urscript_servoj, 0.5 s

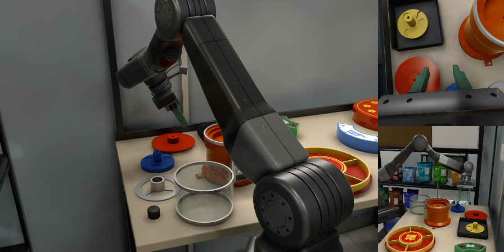R joints 35 58 56 -27 78 -61, 477 -490 925, -39 -26 -88, -56 83 0, 47. Torso joints 437. Camera 35 536 1364, 35 -86 -38, -93 -37 -3
servoj([0.6182, 1.0120, 0.9752, -0.4689, 1.3654, -1.0599])
rq_move(145)
set_torso([0.437])

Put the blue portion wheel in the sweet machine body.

servoj([0.4648, 1.0059, 1.0355, -0.4277, 1.3780, -0.9104])
